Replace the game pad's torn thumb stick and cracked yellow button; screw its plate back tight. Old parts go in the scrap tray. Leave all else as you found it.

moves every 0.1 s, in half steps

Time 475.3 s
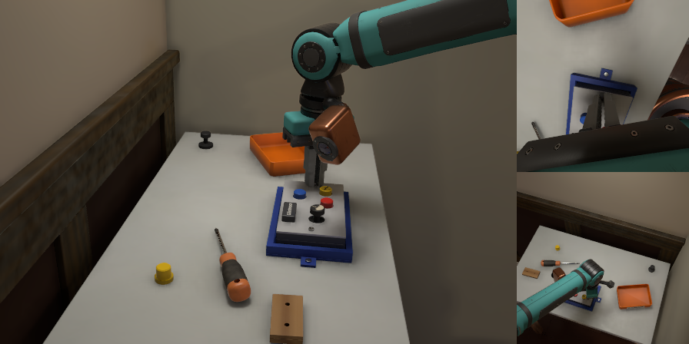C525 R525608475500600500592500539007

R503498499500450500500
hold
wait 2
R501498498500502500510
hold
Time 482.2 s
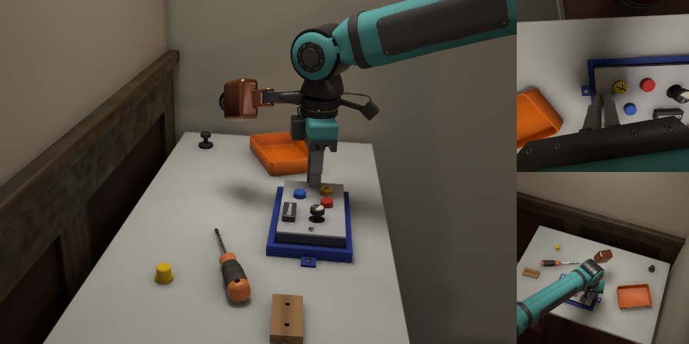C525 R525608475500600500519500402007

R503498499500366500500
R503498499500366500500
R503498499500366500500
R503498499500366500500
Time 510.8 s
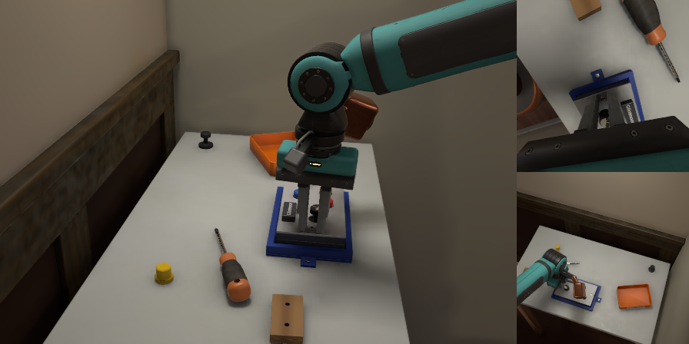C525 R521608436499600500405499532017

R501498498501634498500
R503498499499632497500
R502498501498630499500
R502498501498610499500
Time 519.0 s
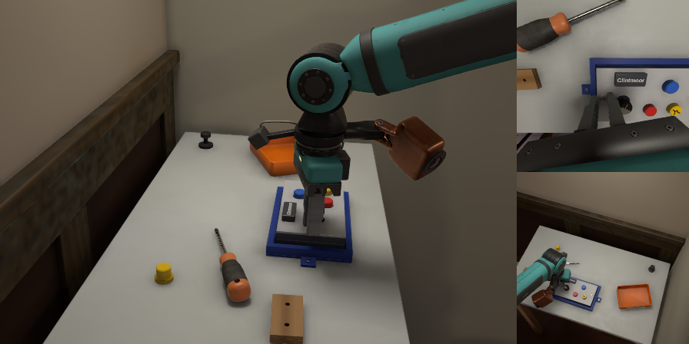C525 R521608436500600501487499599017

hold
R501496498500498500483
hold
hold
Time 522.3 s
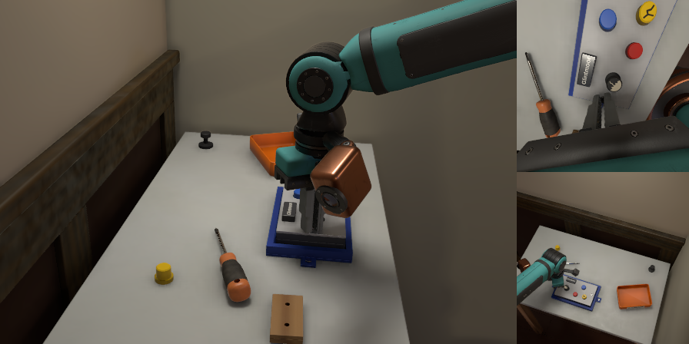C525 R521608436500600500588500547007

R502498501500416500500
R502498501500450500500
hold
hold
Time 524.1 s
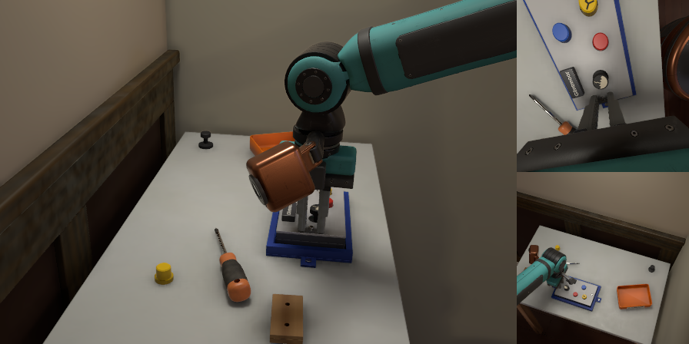C525 R521608436501600500596499474017

R503498499499634502500
R501498498502634501500
R500498500502634501500
R501496498502634501500
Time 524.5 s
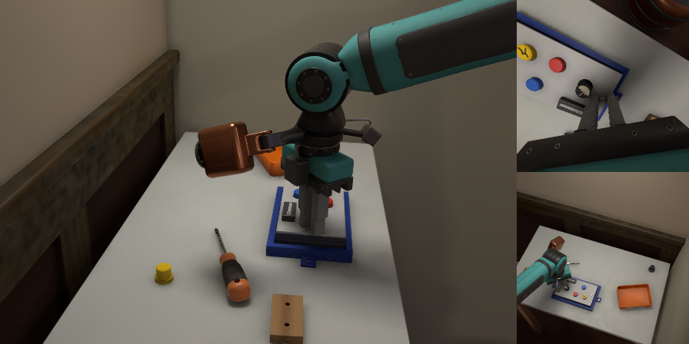C525 R521608436501600500546500411017

R503496499502634501500
R503498499500634500500
R502498501500634500500
R500498500500634500500
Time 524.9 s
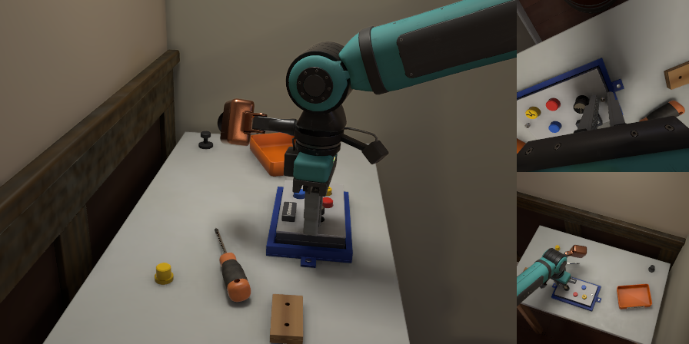C525 R521608436500600499466499406017

R501498498503634499500
R501498498503634499500
R503498499501634498500
R502498501500634500500
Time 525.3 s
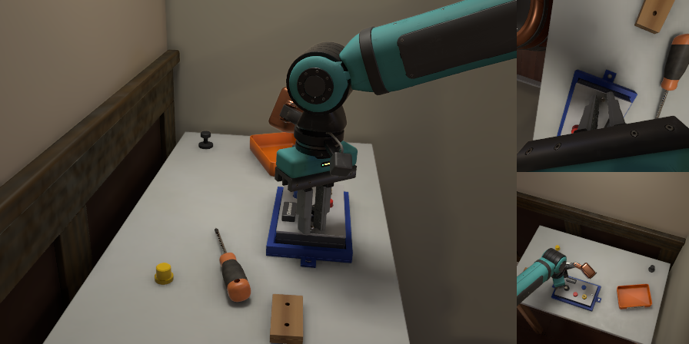C525 R521608436500600500408500461017

R502498501500634500500
R501498498500634500500
R501496498500634500500
R501498498500634500500
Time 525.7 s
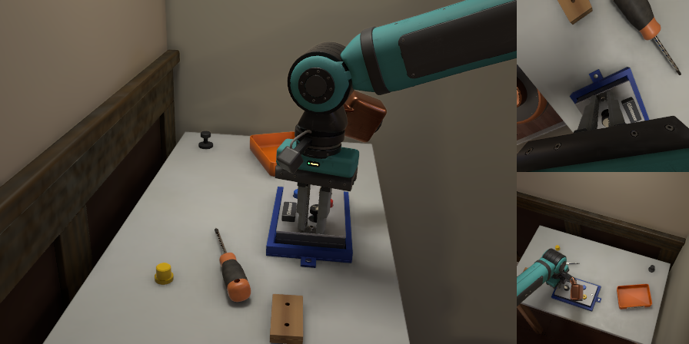C525 R521608436499600500409499541017

R502498501498634499500
R503498499498630499500
R502498501498610499500
R501498498500584500500
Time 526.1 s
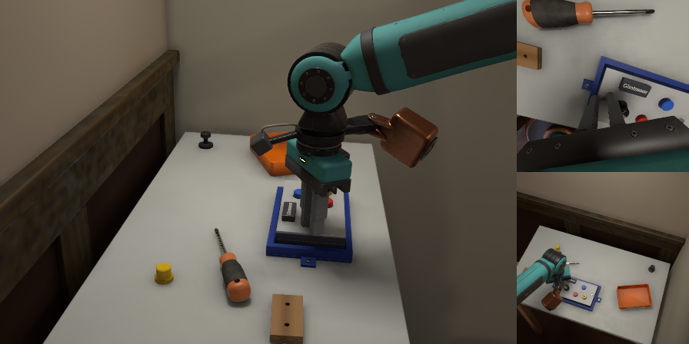C525 R521608436499600500465500594017

R500498500500550500500
hold
hold
hold
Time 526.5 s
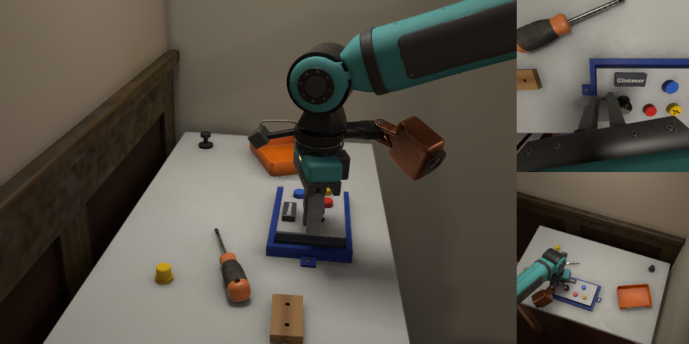C525 R521608436500600500487500599017

R503498499500498500483
hold
hold
hold
R503498499500496500500
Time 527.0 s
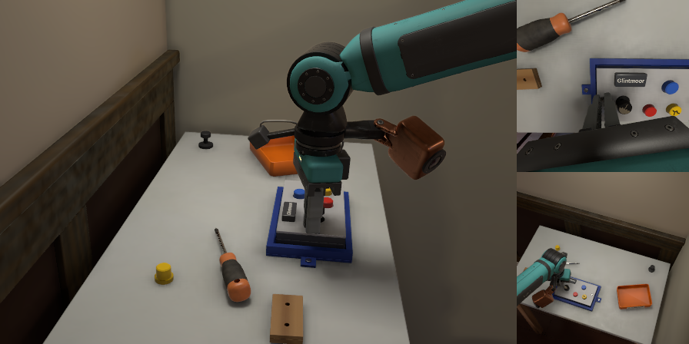C525 R521608436500600500486500599007

R503498499500478500500
R503498499500452500500
R501498498500416500500
R501498498500388500500
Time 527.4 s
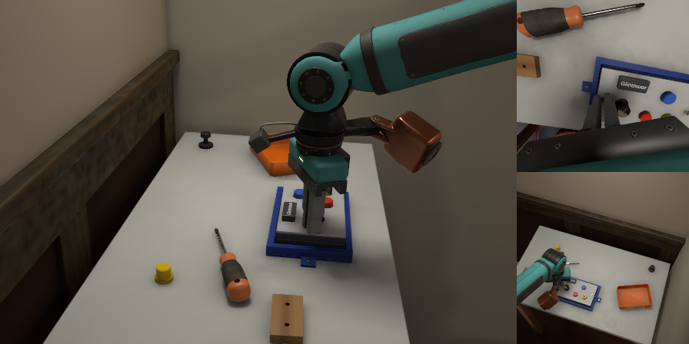C525 R521608436499600500462500593007

R501498498500372500500
R503498499500368500500
R503498499500366500500
R503498499500366500500
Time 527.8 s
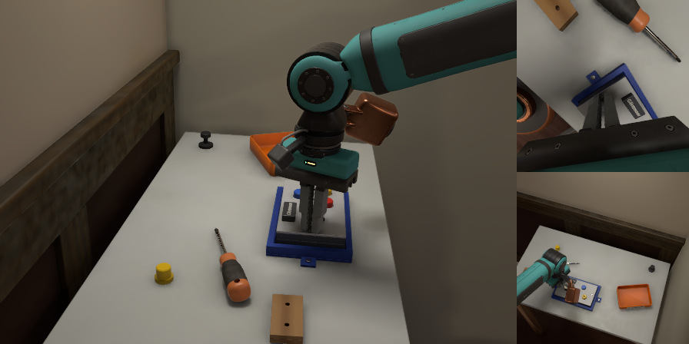C525 R521608436500600500407500537007

R503498499500366500500
R503498499500366500500
R503498499500366500500
R503498499500366500500
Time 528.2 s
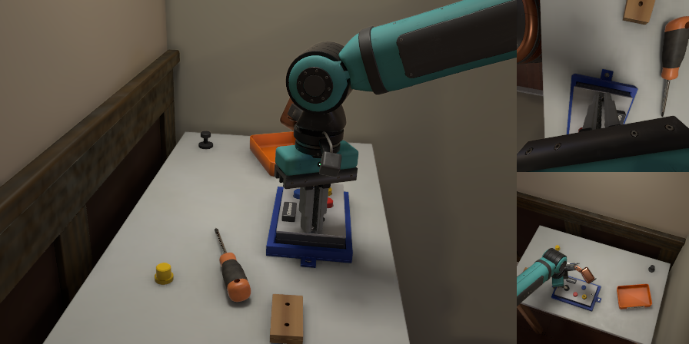C525 R521608436500600499410500457007

R503498499500366500500
R503498499500366500500
R503498499500366500500
R503498499500366500500
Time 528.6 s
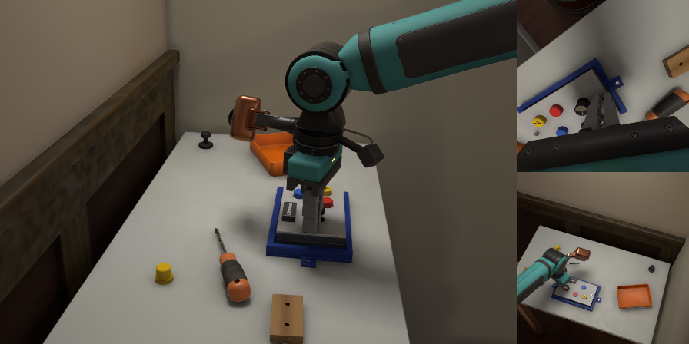C525 R521608436500600500470500405007

R503498499500366500500
R503498499500366500500
R503498499500366500500
R503498499500366500500
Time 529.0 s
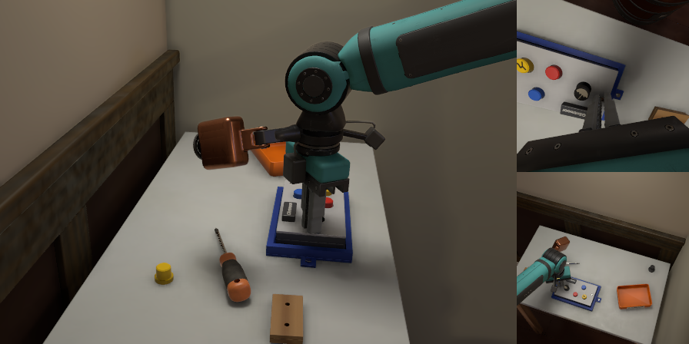C525 R521608436500600500550500413007

R503498499500366500500
R503498499500366500500
R503498499500366500500
R503498499500366500500
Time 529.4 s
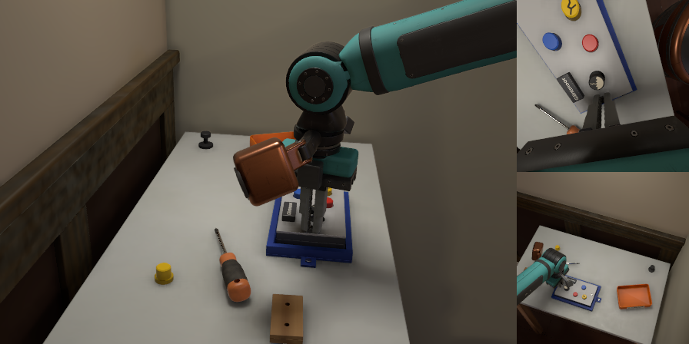C525 R521608436500600500597500478007

R503498499500366500500
R503498499500370500500
R503498499498390499500
R503498499499416497500
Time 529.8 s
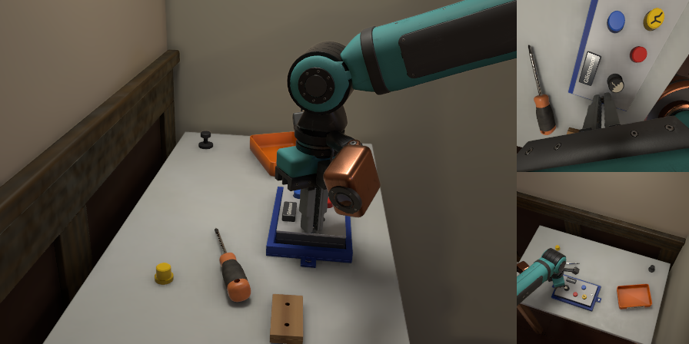C525 R521608436499600500585500553007

R503498499499450497500
hold
R503498499500494500500
hold
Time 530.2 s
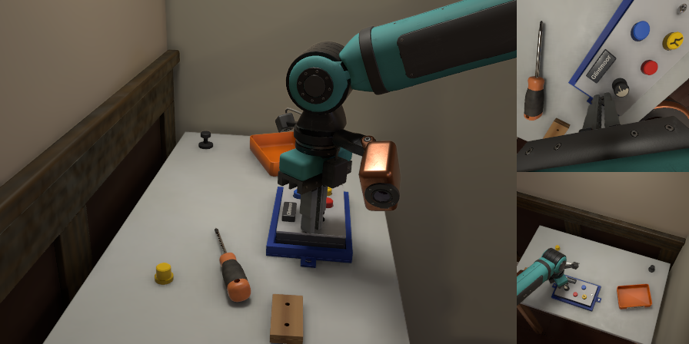C525 R521608436500600500570500571007

hold
R503498499500502500510
hold
hold
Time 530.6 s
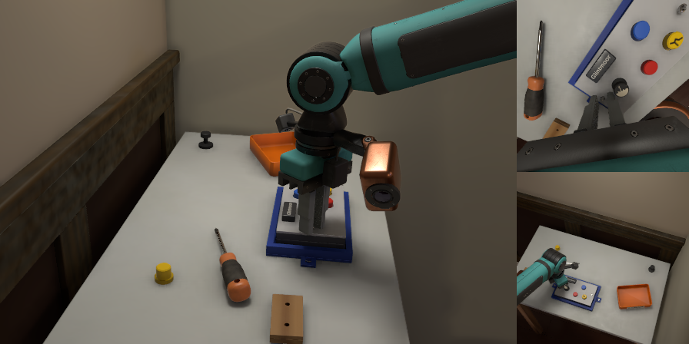C525 R521608436500600500571500571017

hold
R500498500500504500500
R500498500500522500500
R501496498500548500500
R503496499500584500500
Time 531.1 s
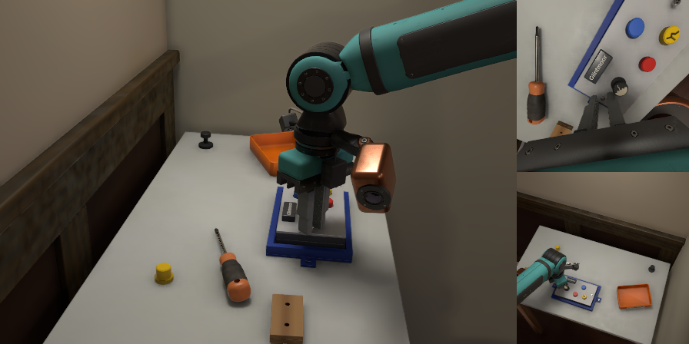C525 R521608436500600500578500562017

R503496499500612500500
R502498501500630500500
R500498500500634500500
R501498498500634500500
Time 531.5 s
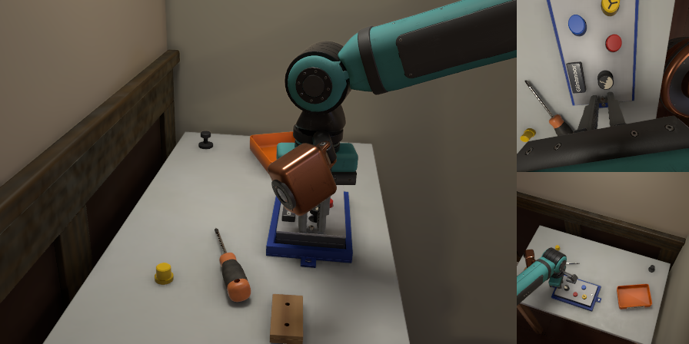C525 R521608436501600500600499494017

R503498499501634503500
R503498499501634503500
R503496499502634501500
R501498498500634500500
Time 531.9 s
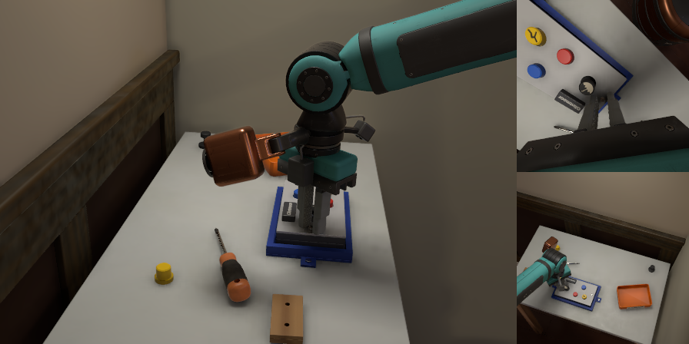C525 R521608436500600500563500423017

R501498498500634500500
R503498499502634501500
R503496499502634501500
R502496501502634501500
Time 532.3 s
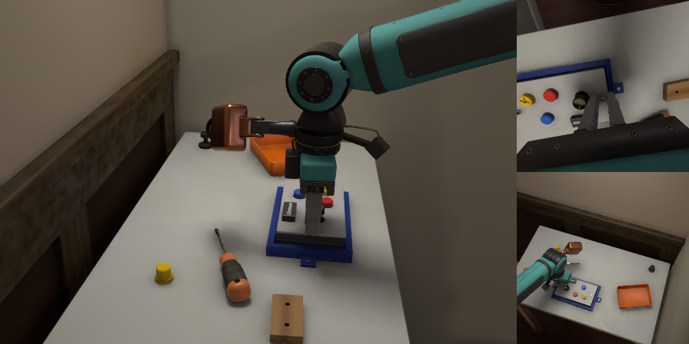C525 R521608436500600499486500401017

R500498500500634500500
R500498500501634498500
R501498498501634498500
R501498498501634498500
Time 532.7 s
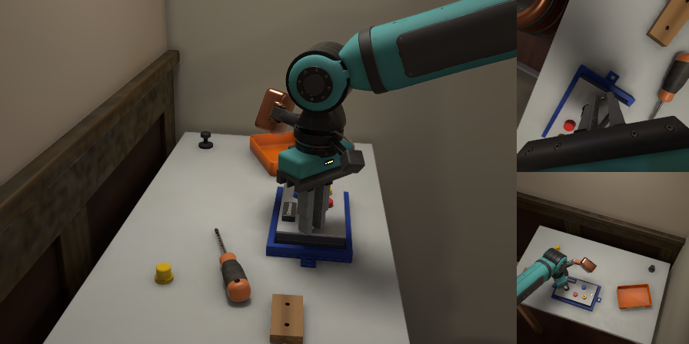C525 R521608436500600499418500443017

R503498499502634501500
R502498501500634500500
R502498501500634500500
R500498500498634499500
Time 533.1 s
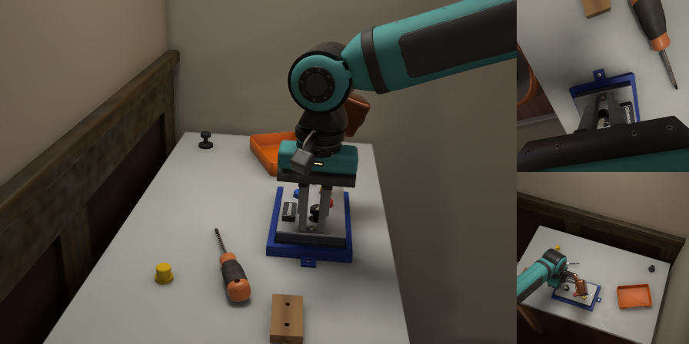C525 R521608436499600500402499522017

R501498498501632498500
R501496498501632498500
R503498499501630498500
R503498499498612499500
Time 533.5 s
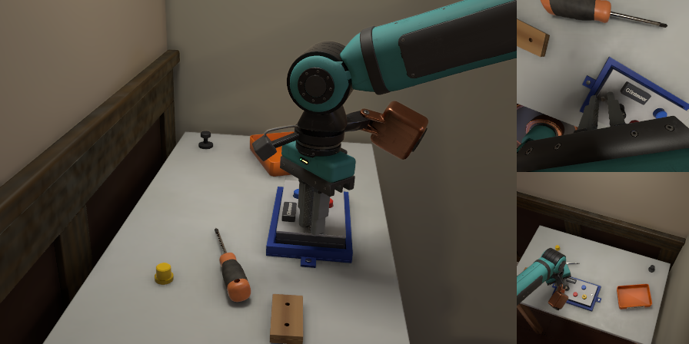C525 R521608436500600501449499586017

R503498499497586501500
R500498500497550501500
R500496500500522500500
hold
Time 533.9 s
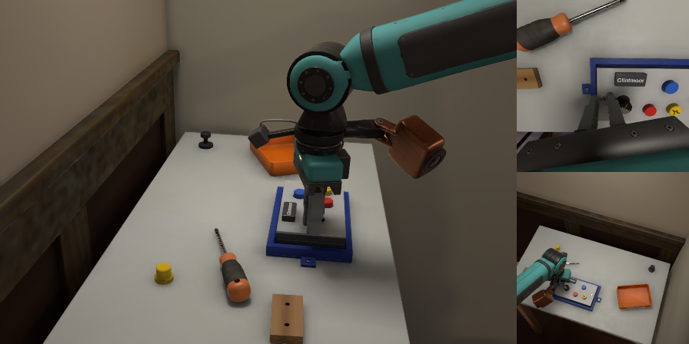C525 R521608436500600500487500599017

R503498499
R503498499
R503498499500500500483
hold
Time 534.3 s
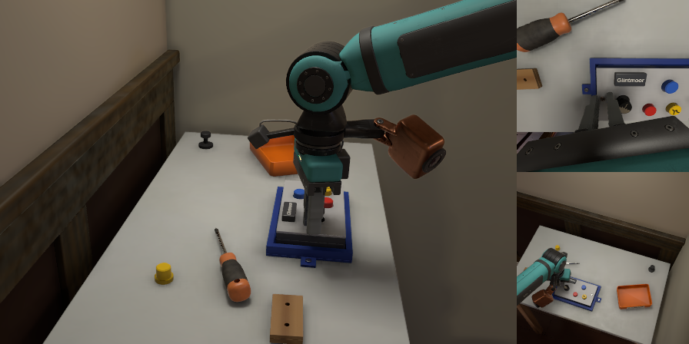C525 R521608436500600500487500599008

hold
hold
R501498498500486500500
R501498498500464500500
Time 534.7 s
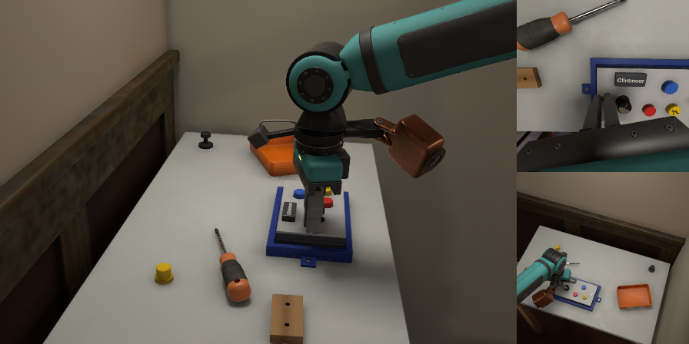C525 R521608436500600500483500598007

R501498498500432500500
R501498498499402502500
R503498499500380500500
R503498499500370500500
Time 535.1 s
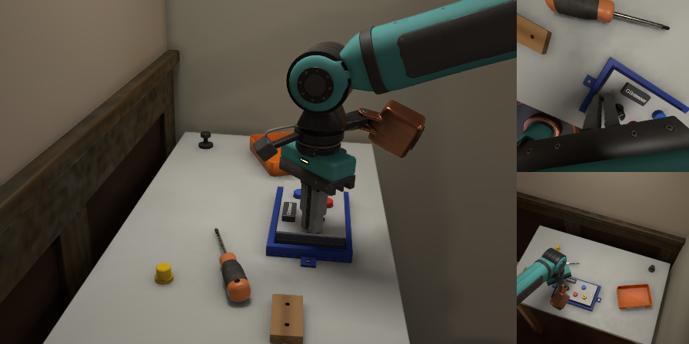C525 R521608436500600500430500571007

R503498499500366500500
R503498499500366500500
R503498499500366500500
R503498499500366500500
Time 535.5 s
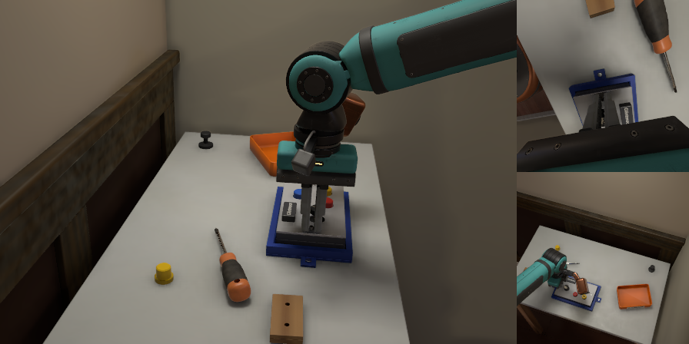C525 R521608436500600500400500497007

R503498499500366500500
R503498499500366500500
R503498499500366500500
R503498499500366500500
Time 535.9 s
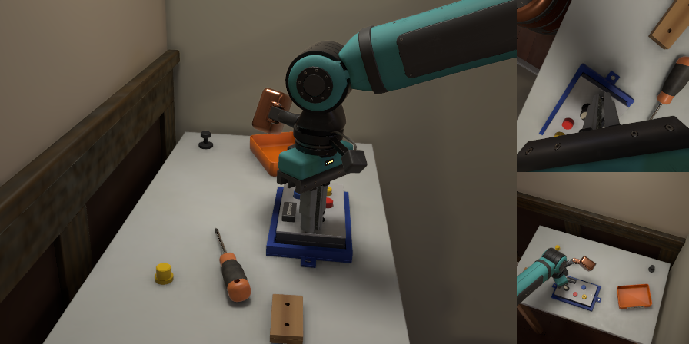C525 R521608436500600500434500425007

R503498499500366500500
R503498499500366500500
R503498499500366500500
R503498499500366500500
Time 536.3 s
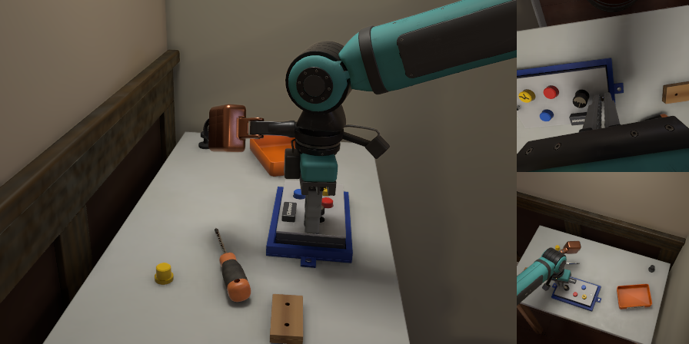C525 R521608436500600500511500401007

R503498499498366499500
R503498499498366499500
R503498499498366499500
R503498499500366500500
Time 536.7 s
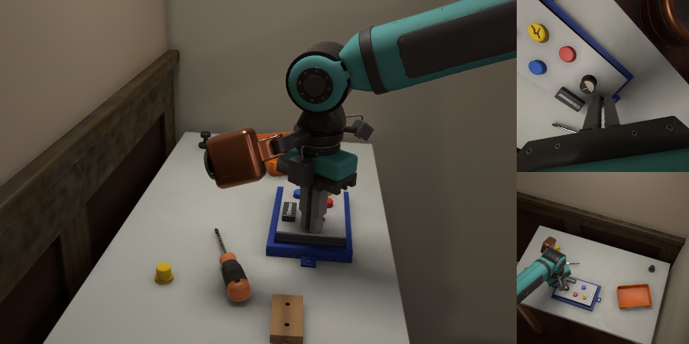C525 R521608436500600500580500441007

R502498501500366500500
R502498501498366499500
R502498501498366499500
R503498499499366497500
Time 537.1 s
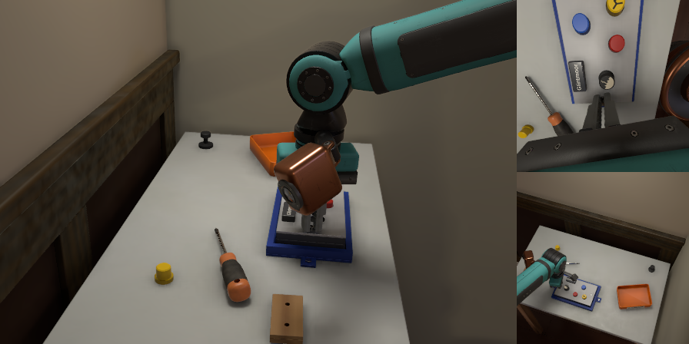C525 R521608436500600500598500519007

R503498499500380500500
R502498501501402498500
R502498501500434500500
R502498501501464498500
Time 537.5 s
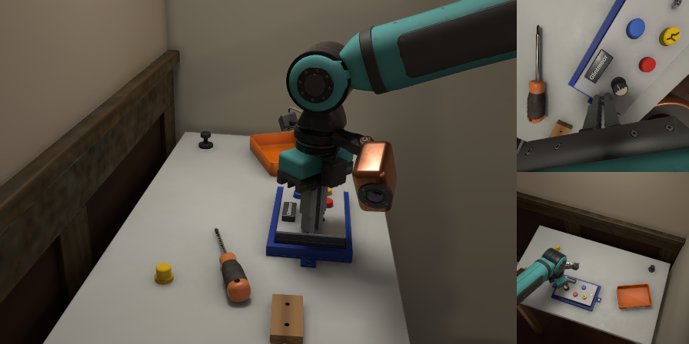C525 R521608436500600500573500569007

hold
hold
hold
R503498499500500500510
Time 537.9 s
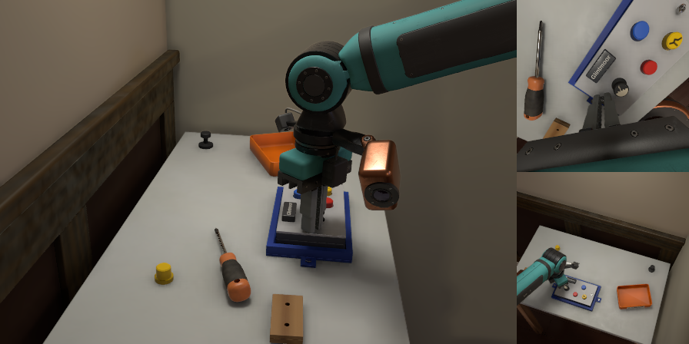C525 R521608436500600500571500571007

hold
hold
hold
R500498500500512500500
R500496500500530500500
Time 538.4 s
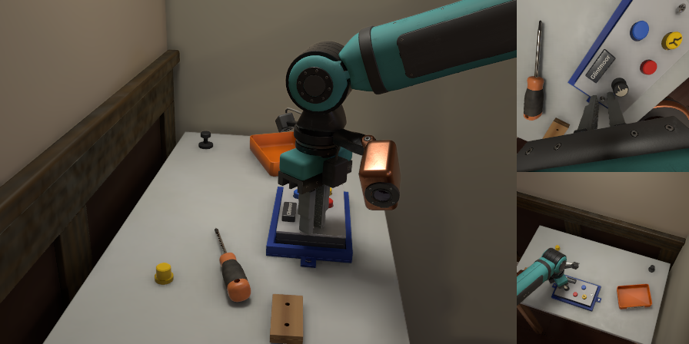C525 R521608436501600500571500570017

R500496500502558501500
R503494499502586501500
R503494499501606503500
R503494499499616502500
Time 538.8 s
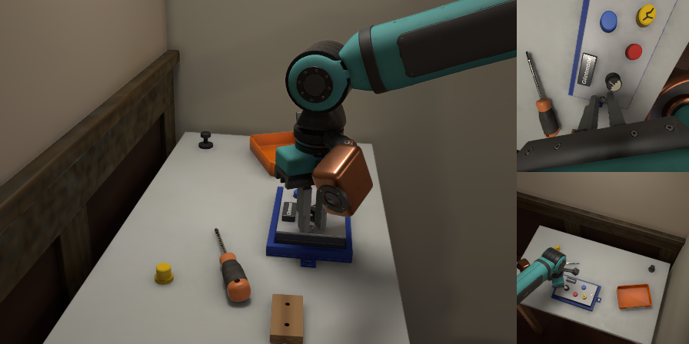C525 R521608436500600501595499531017

R501494498499618502500
R501494498500618500500
R501494498500606500500
R502494501500586500500
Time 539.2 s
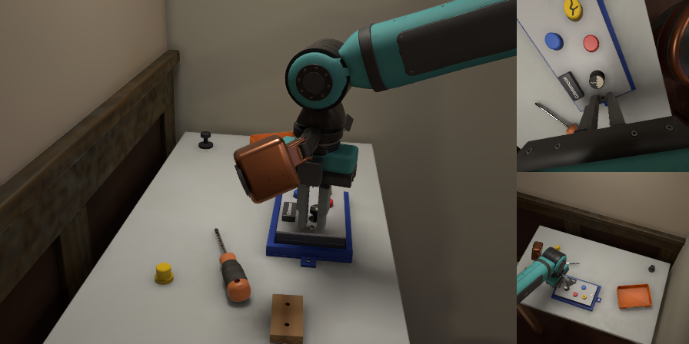C525 R521607436501600500592499462017

R502490501501560503500
R501480503499534504500
R498474503497522512500
R494472508492522519500
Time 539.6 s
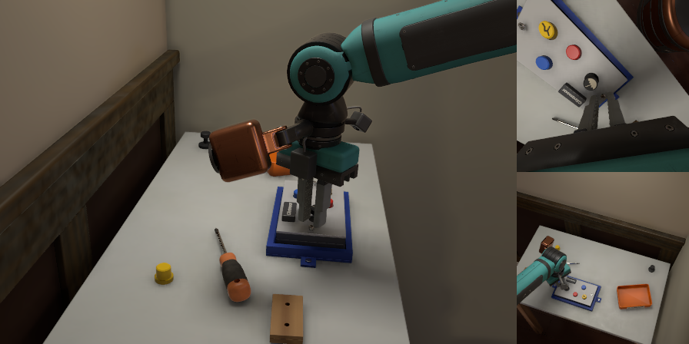C525 R521605437498600499577501437017

R492478512490530525500
R493482514489534527500
R491488513489534527540
R494490513488534528540
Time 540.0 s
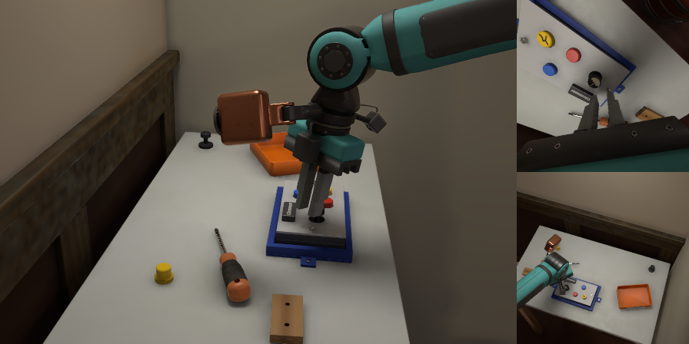C525 R519602439483598495563507423017

R491490513488534528540
R494492513488536528540
R493494514489536527540
R493494514488536528540
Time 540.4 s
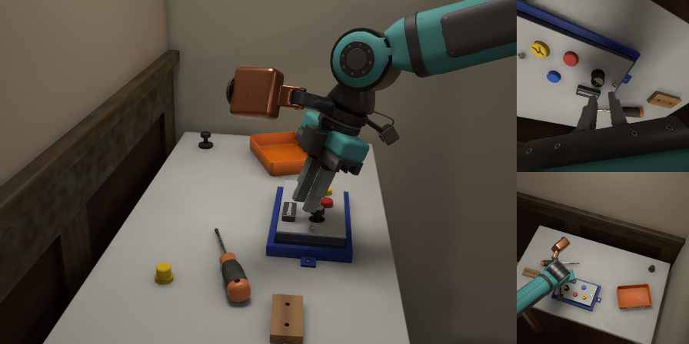C525 R518601441465594493543509410032

R494494513488534528530
R494496513488534528500
R494496513489536527500
R494496513489536527500
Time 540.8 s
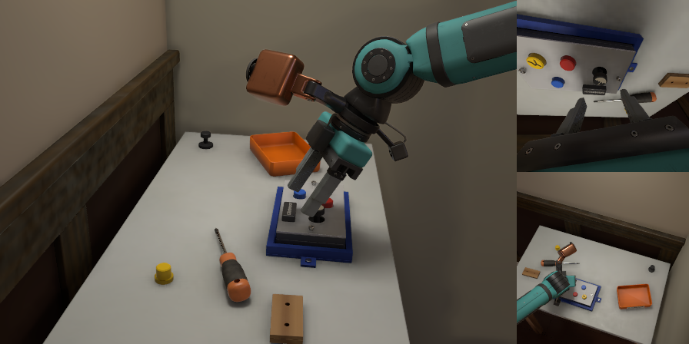C525 R516600444449586496522508403062

R493496514489536527500
R495498514489534527500
R495498514490532525500
R498504511491526520500
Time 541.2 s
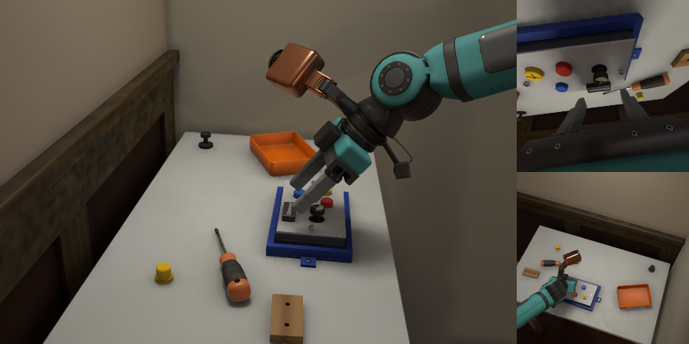C525 R515600446436577502500503400062

R497504508495518514500
R501504503497510508500
hold
hold
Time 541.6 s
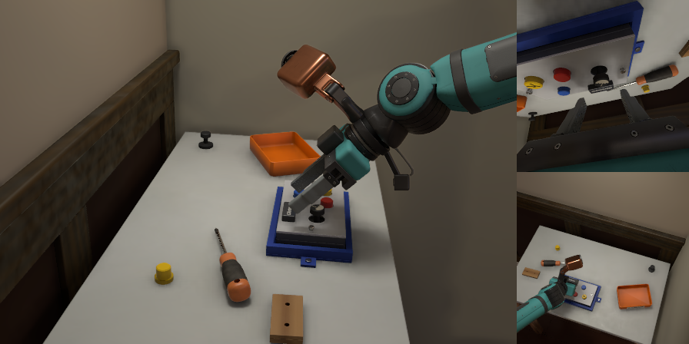C525 R514601447431572506491500400062

hold
R497504501
R493510500
R486518500
